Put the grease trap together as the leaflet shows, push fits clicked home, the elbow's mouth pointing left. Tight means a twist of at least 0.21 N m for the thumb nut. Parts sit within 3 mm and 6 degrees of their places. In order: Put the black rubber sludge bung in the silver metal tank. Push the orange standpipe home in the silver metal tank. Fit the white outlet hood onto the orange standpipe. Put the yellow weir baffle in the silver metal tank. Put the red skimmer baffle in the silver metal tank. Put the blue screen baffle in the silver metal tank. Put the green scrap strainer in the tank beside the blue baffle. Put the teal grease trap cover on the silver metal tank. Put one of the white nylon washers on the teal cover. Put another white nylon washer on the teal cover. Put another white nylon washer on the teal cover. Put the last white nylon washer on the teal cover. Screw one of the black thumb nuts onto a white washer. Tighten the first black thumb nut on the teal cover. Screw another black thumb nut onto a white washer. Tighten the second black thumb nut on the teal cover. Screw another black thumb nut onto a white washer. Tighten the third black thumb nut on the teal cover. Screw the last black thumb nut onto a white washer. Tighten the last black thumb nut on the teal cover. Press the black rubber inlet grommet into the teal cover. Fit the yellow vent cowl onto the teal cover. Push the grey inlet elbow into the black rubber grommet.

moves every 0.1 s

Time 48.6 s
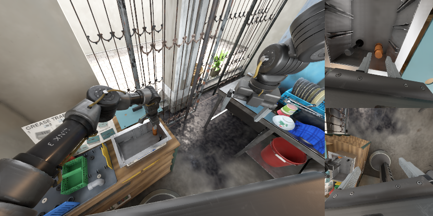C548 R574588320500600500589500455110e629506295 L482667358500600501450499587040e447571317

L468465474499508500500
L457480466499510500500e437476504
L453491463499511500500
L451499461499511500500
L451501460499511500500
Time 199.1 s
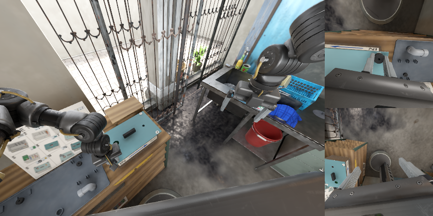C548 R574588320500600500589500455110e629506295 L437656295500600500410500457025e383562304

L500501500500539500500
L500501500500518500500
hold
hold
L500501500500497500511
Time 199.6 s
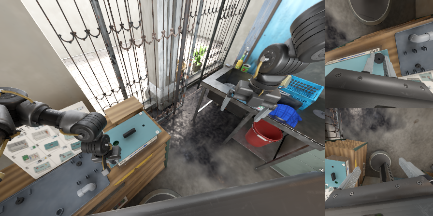C548 R574588320500600500589500455110e629506295 L437656295500600500402500481025e383562304

L500501500500490500500
L500501500500472500500
L500500500500454500500
L500499499500442500500e499499500
L500499499500439500500
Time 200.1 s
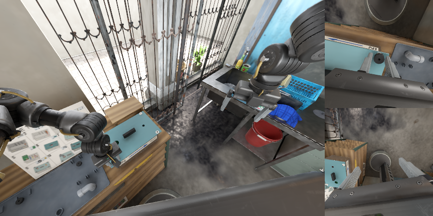C548 R574588320500600500589500455110e629506295 L437656294500600500432499427036e383562304

L500500500500439500500
L500500500500439500500e499499500
L500500500501439500500
L500500500501439500500
L500500500500439500500e500500500
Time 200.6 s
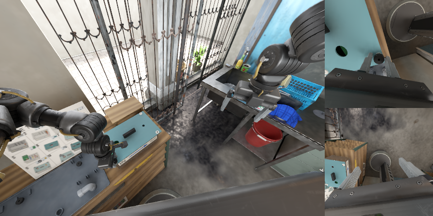C548 R574588320500600500589500455110e629506295 L438656294500600500525500403036e383562304

L499500500500439500500
L500500500500439500500
L500500499500439500500e499500500
L500500500500439500500
L500500500500440500500e500497501
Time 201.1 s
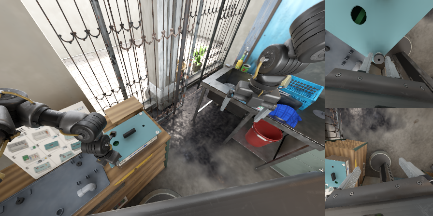C548 R574588320500600500589500455110e629506295 L437656295500600500596500471036e383562304

L500500500500440500500
L500499500500439500500
L500500500500439500500
L500500500500440500500e501498501
L500500500500440500500
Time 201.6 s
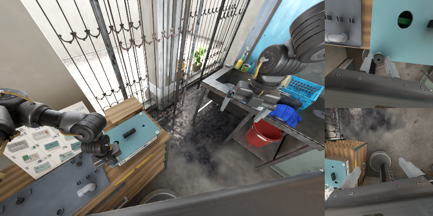C548 R574588320500600500589500455110e629506295 L437656295500600500576500565036e383562304

L500500500500439500500
L500500499500439500500
L500500499500439500500
L500500500500440500500e501499501
L500500500500439500500
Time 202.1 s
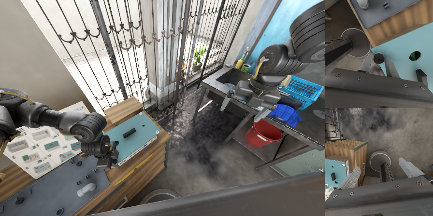C548 R574588320500600500589500455110e629506295 L437656295500600500486500599036e383562304

L500500500500439500500
L500500500500442500500e500498501
L500500500500461500500
hold
hold
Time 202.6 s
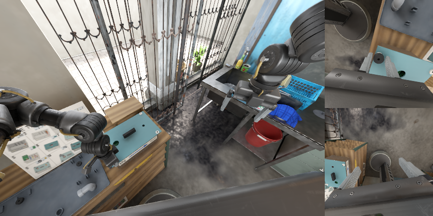C548 R574588320500600500589500455110e629506295 L437656295500600500429500570036e384562304

hold
L500500500500503500464
L500500500500509500500
L500500500500527500500
L499500500500546500500
L499500500500558500500
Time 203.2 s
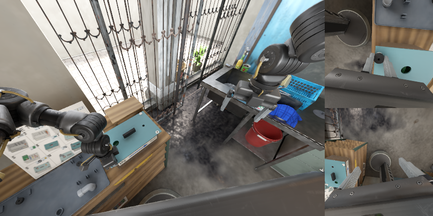C548 R574588320500600500589500455110e629506295 L438656295500600500454500589026e383562304

L499500500500561500500e500498500
L499500500500561500500
L499500500500561500500
L499500500500561500500
L499500501500558500500
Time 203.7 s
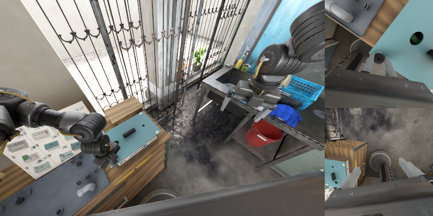C548 R574588320500600500589500455110e629506295 L437656294500600500552500586026e383562304

L499500501500545500500e500498500
L499500501500532500500
L499500501500523500500
L499500501500520500500
L499500501500520500500
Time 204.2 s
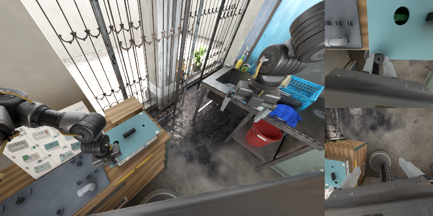C548 R574588320500600500589500455110e629506295 L437656294500600500589500545026e383562304

L499500501500522500500
L500500501501535500500
L500500501501549500500e501498501
L500500501501558500500
L500500501500560500500
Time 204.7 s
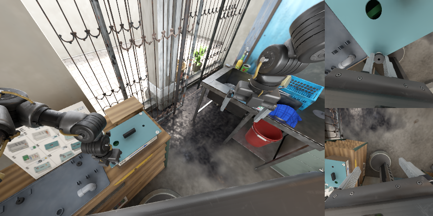C548 R574588320500600500589500455110e629506295 L438657294500600500598500483026e383562304

L500500501501561500500
L500500501501562500500e501500500
L500500501501561500500
L500500501500561500500
L500500501501560500500
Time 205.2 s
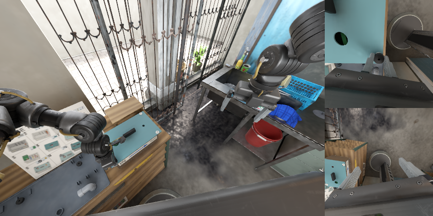C548 R574588320500600500589500455110e629506295 L437657294500600500537500407026e383562304

L500500501501561500500e502500500
L501500500501561500500
L501500500501562500500
L501500500500561500500e501500501
L501500500500561500500
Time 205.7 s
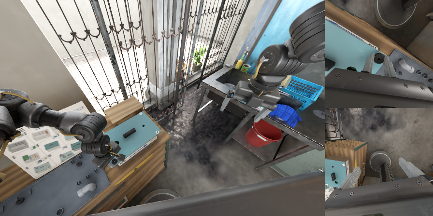C548 R574588320500600500589500455110e629506295 L437657294500600500441500419026e383563304

L500500500500560500500e500497501
L500500500500557500500
L500500500500539500500
L500500500500518500500
hold
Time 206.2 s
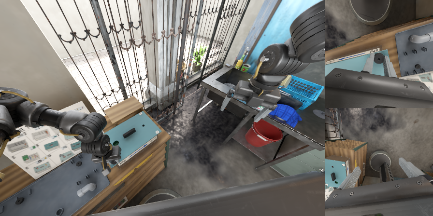C548 R574588320500600500589500455110e629506295 L437656295500600500402500480026e383562304

hold
hold
L500500500500497500510
L500500500500491500500
L500500500500472500500
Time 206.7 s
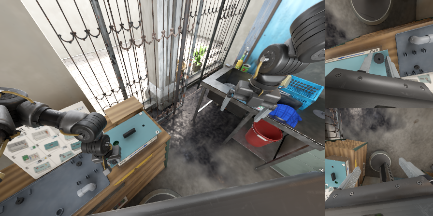C548 R574588320500600500589500455110e629506295 L437656295500600500404500473036e383562304

L500500499500454500500
L500500499500442500500e499500500
L500500500500439500500
L500500500500439500500
L500500500500439500500e500500500
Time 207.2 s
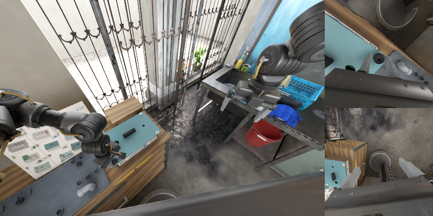C548 R574588320500600500589500455110e629506295 L437657294500600500466500406036e383563304

L500500500500439500500
L500500500500440500500e501497501
L500500500500439500500
L500500500500439500500
L500500500500439500500
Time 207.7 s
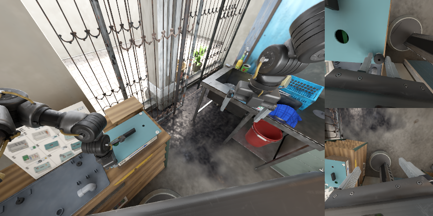C548 R574588320500600500589500455110e629506295 L437657295500600500561500421036e383562304

L500500499500439500500e499500500
L500500500500439500500
L500500500500439500500
L500500500500438500500e501500500
L500500499500439500500
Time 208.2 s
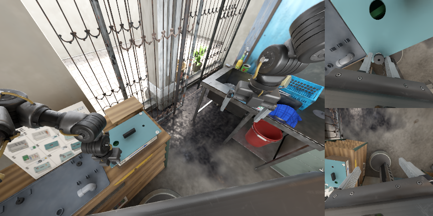C548 R574588320500600500589500455110e629506295 L437657295500600500599500511036e383563303

L500499500500439500500
L500500500500440500500e501498501
L500500500500439500500
L500500500500439500500
L500500500500439500500
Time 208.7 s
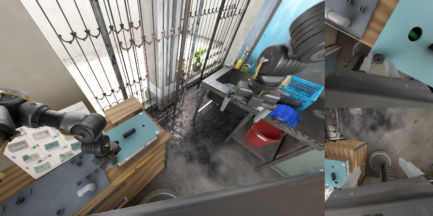C548 R574588320500600500589500455110e629506295 L437657295500600500544500590036e383563304

L500500500500439500500
L500500500499439500500e501498501
L500500500499439500500
L500500500500440500500
L500500499500443500500
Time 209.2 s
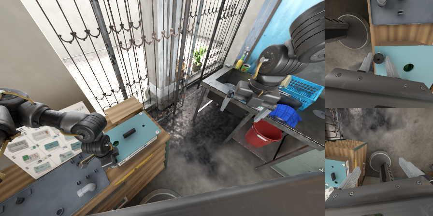C548 R574588320500600500589500455110e629506295 L438657295500600500448500585036e383563304

L500499499500461500500
hold
L500500500
L500500500500500500500
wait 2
L500500500500503500464
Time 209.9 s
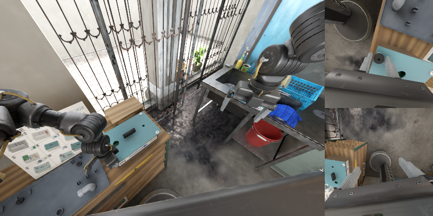C548 R574588320500600500589500455110e629506295 L438657294500600500428500570036e383563304

L499500500500509500500
L500500500500527500500e502498501
L500500500500546500500
L500500500500558500500
L499500500500561500500e500498500
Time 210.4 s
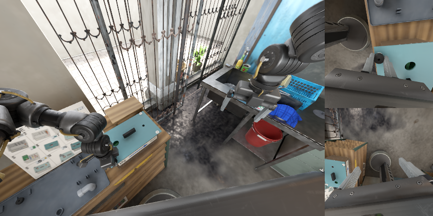C548 R574588320500600500589500455110e629506295 L438656294500600500472500596027e383562304

L499500500500561500500
L499500500500561500500
L499500500500562500500
L499500500500561500500
L499500501500561500500e500499500
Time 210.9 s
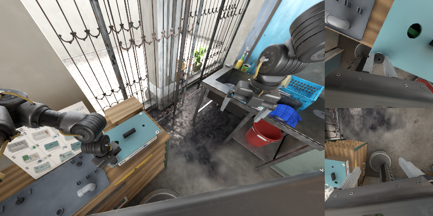C548 R574588320500600500589500455110e629506295 L437657294500600500567500574027e383563304

L500500501500560500500
L500500501500561500500
L500500501500561500500e502499501
L500500501501562500500
L500500501501562500500
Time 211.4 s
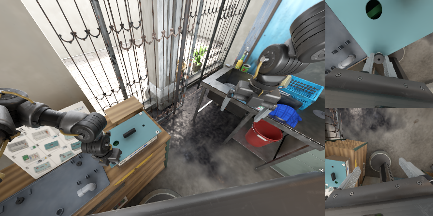C548 R574588320500600500589500455110e629506295 L438656294500600500598500482027e383562304

L500500501501560500500e500499500
L500500501500560500500
L500500501500561500500
L500500501501561500500
L500500501501561500500e501500500
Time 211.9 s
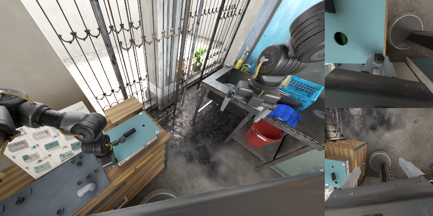C548 R574588320500600500589500455110e629506295 L437657295500600500538500407027e383563304

L500501500500561500500
L500501500500561500500
L500501500500561500500e501499501
L500501500500561500500
L500501500500561500500
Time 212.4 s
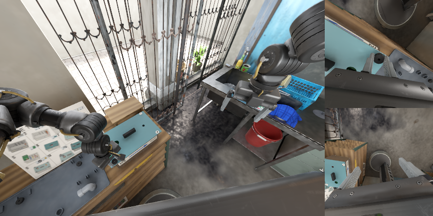C548 R574588320500600500589500455110e629506295 L437657295500600500442500419027e383562304

L500501500500560500500
L500501500500557500500e499501500
L500501500500538500500
L500501500500518500500
hold
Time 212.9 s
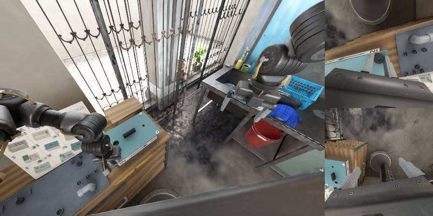C548 R574588320500600500589500455110e629506295 L437657295500600500402500479027e383563304

hold
hold
L500501500500497500510
L500501500500490500509
L500501500500472500500
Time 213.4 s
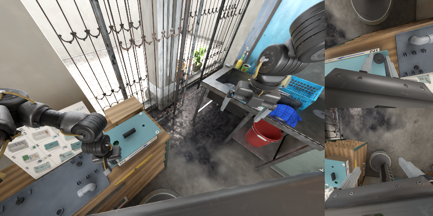C548 R574588320500600500589500455110e629506295 L437657295500600500404500472037e383563304

L500500500500453500500e499500500
L500500500500442500500
L500500499500440500500e500497501
L500500499500440500500
L500499500501440500500
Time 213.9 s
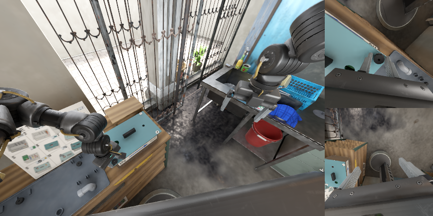C548 R574588320500600500589500455110e629506295 L437657295500600500466500406036e383562304

L500500500500439500500
L500500500500439500500
L500500500500439500500e499500500
L500500500500440500500
L500500500500439500500e501497501
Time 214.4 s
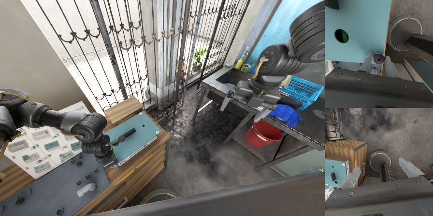C548 R574588320500600500589500455110e629506295 L437657295500600500562500422036e383563304

L500500500500439500500
L500499500500439500500
L500500499500440500500
L500500499500439500500
L500500500500439500500e501500500
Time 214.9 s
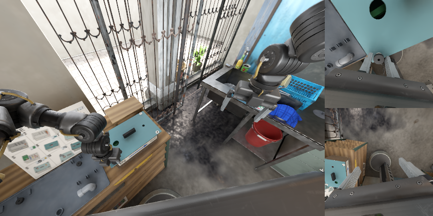C548 R574588320500600500589500455110e629506295 L438657294500600500599500511036e383563303

L500500500500439500500
L500500500500439500500e501497501
L500500500500439500500
L500500500500438500500
L500500500500439500500
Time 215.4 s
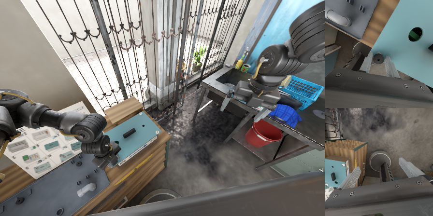C548 R574588320500600500589500455110e629506295 L437657294500600500543500590036e383563303

L500500500500439500500e501499501
L500500500500440500500
L500500500500439500500
L500500500499440500500
L500500500499444500500e501498501
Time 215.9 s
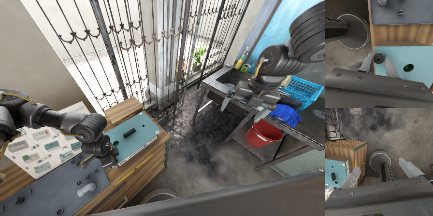C548 R574588320500600500589500455110e629506295 L437657295500600500447500585036e383563304

L500500500500462500500
L500499499500483500500
L500499499500496500500
hold
hold
hold
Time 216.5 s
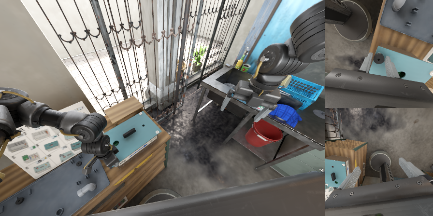C548 R574588320500600500589500455110e629506295 L437657294500600500428500569036e383562304

L500500500500503500464
L500500500500509500500
L500500500500528500500
L500500500500546500500
L500500500500558500500
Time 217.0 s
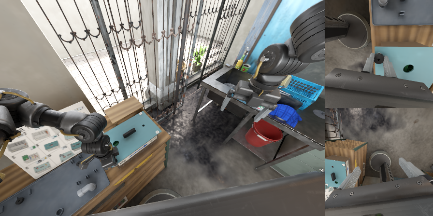C548 R574588320500600500589500455110e629506295 L438657294500600500462500593026e383563304

L500500500500560500500e500500500
L500500500500561500500
L500500500500561500500
L500500500500561500500e500497501
L500500500500561500500
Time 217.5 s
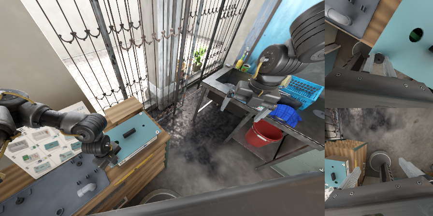C548 R574588320500600500589500455110e629506295 L438657294500600500559500581026e383563304

L500500500500560500500
L500500500500561500500
L500500501500561500500
L500500501500561500500e501500500
L500500501500561500500
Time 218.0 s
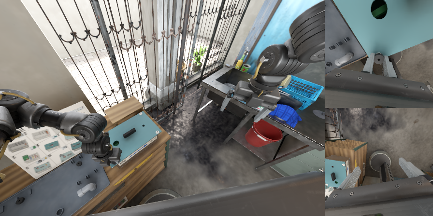C548 R574588320500600500589500455110e629506295 L438657295500600500600500493026e383563304

L500500501500561500500
L500500501500561500500e500497501
L500500501500559500500
L500500500501549500500
L500500500500540500500
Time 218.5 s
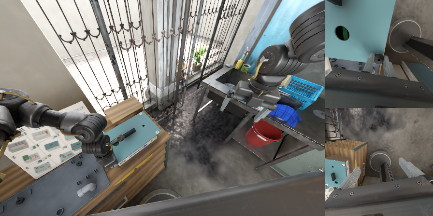C548 R574588320500600500589500455110e629506295 L437657294500600500555500416025e383563304

L500500500500533500500
L500500500500530500500
L500500500500523500500
L500500500500515500500
L500500500500511500500
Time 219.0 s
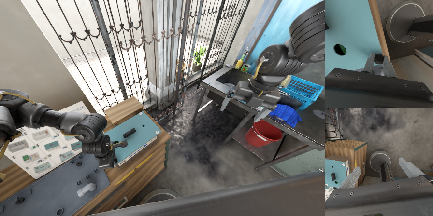C548 R574588320500600500589500455110e629506295 L438657294500600500519500402025e383563304

L500500500500511500500
L500500500500511500500
L500500500500497500500
hold
L500500500500494500500
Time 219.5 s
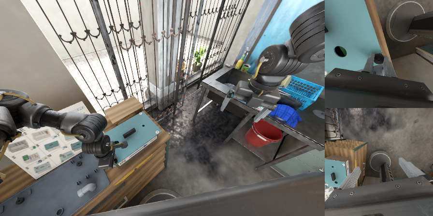C548 R574588320500600500589500455110e629506295 L438657294500600500516500401025e383563304

hold
hold
L500500500500521500500
L500500500500539500500
L500500500501535500500
L500500500501517500500
